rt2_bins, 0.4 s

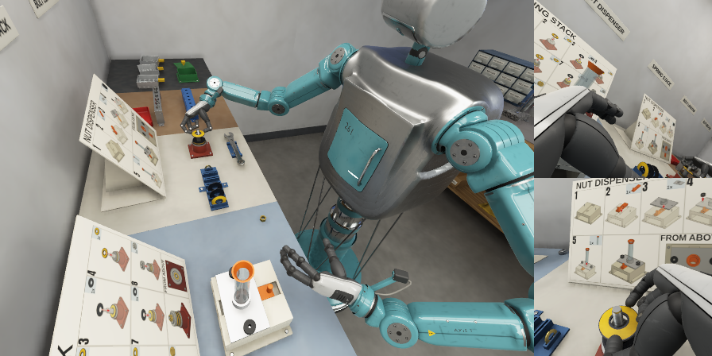R 544 -395 84, 1 73 -68, 100 -1 1, 27, tips 16 18 107, 16 76 108, 6 45 65. L 394 224 155, 3 -100 -6, -98 -2 -21, 96, tips 15 12 123, 21 -106 124, 4 -106 125. Base. Camera 631 441 641, -32 -65 -69, -93 36 10

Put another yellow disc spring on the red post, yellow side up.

0 128 128 125 128 128 128 223 128 128 128 128 128 128 128 128 128 128 128 128 128 128 128 0 128 128 128 128 128 128 128 128 128 128 128 128
